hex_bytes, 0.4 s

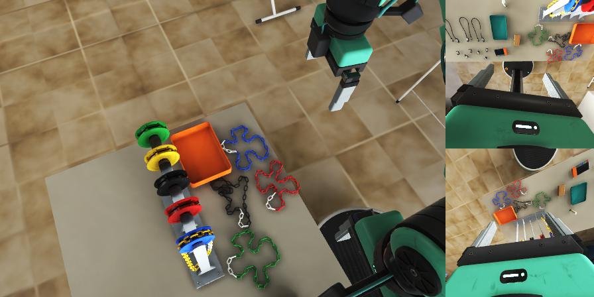R 179 490 399, 0 100 0, 23 0 -97, 110. L 183 486 56, 0 100 0, -23 0 97, 110. Camera 1079, 0 89 46, 100 1 0

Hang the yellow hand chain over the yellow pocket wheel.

7BE7FB84B6A17C08560708037FC7FD800800800000
